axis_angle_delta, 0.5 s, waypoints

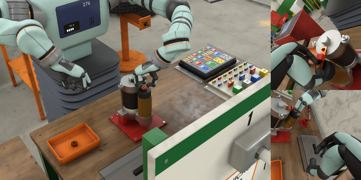R 447 -218 252, 0 0 -100, 76 65 0, 6, tips 14 26 91, 15 52 91, 5 37 62. L 489 -4 184, 0 0 -100, 67 75 0, 5, tips 16 -26 91, 16 -50 92, 5 -37 56. Base. Camera 1133 -520 795, -64 48 -60, 62 79 -3

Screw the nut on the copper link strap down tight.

right position: -0.1 0.0 0.0; gripper: 0.6; thumb: 0.0 0.0 0.0; index: 0.0 0.0 0.0; middle: 0.0 0.0 -0.1
left position: -0.1 0.0 1.1; rotation: 0.26 -0.96 0.05 0.1; gripper: 0.6; thumb: 0.0 0.0 0.0; index: 0.1 -0.2 0.0; middle: 0.0 0.0 0.0
base: 0.0 0.0 0.0
